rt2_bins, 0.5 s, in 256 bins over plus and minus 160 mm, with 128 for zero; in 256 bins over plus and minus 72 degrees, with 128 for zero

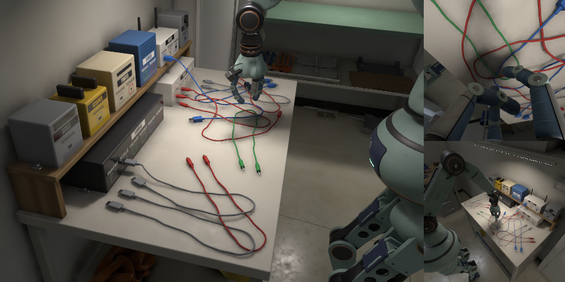R 444 -80 80, -7 -10 -99, 53 -85 5, 36, tips 0 28 102, 21 12 147, -21 13 146. Base. Camera 324 915 565, 19 -82 -54, -97 -25 4

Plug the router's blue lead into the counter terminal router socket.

0 168 134 128 139 115 184 190 128 128 128 128 128 128 128 128 128 128 128 128
